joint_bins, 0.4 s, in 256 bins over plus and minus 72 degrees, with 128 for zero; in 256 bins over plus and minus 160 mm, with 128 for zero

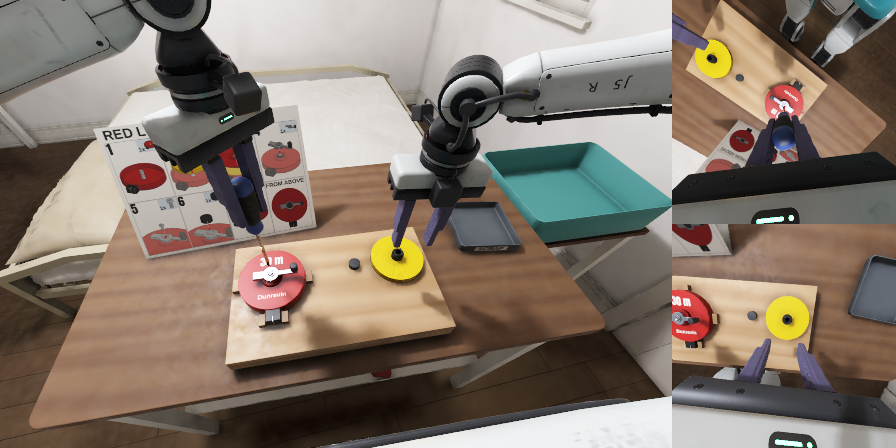R joints 114 43 -120 111 -76 71 -116, 424 -191 952, -1 4 -100, -6 -100 -4, 48. L joints 95 25 -79 95 98 -102 -63, 442 80 1046, -4 -2 -100, -71 70 1, 29. Torso joints 384. Base. Head -8 50. Camera 146 -11 1349, 64 -9 -77, -14 -99 0

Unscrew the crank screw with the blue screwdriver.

130 128 125 129 126 128 122 97 127 128 127 133 124 129 124 42 127 128 128 128 128 128
